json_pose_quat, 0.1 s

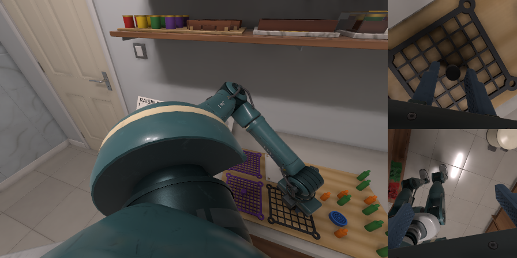R 284 -304 478, 0 0 -100, 0 -100 0, 110. L 453 252 41, 33 7 -94, 23 -97 0, 34. Base. Head 77 38. Camera 49 84 585, 18 77 -62, 97 -22 0
{"right": {"position": [0.284, -0.304, 0.478], "rotation": [0.000, -1.000, 0.001, 0.000], "gripper": 0.110}, "left": {"position": [0.453, 0.252, 0.041], "rotation": [0.017, -0.979, -0.114, -0.170], "gripper": 0.034}, "base": [0.000, 0.000, 0.000], "head": [1.346, 0.664]}

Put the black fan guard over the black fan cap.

{"left": {"position": [0.453, 0.252, 0.032], "rotation": [0.017, -0.979, -0.114, -0.171]}, "head": [1.344, 0.664]}
